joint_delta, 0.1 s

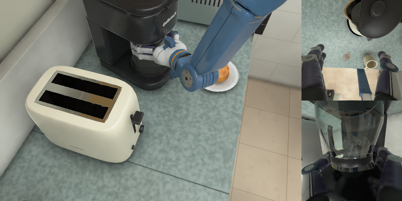R joints 111 20 95 25 66 -103, 678 -482 156, 74 -62 -24, 64 77 -2, 91, tips 0 -54 146, 12 55 148, -12 52 147. L joints 130 0 67 0 -62 90, 661 225 254, 0 0 -100, 0 -100 0, 126, tips 0 75 145, 12 -74 147, -12 -74 147. Torso joints 835. Camera 482 50 667, 20 -52 -83, -95 -32 -3

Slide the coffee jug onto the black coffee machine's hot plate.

R496500495499500501485t500529498i500479500m500474499 L501501503500501500500
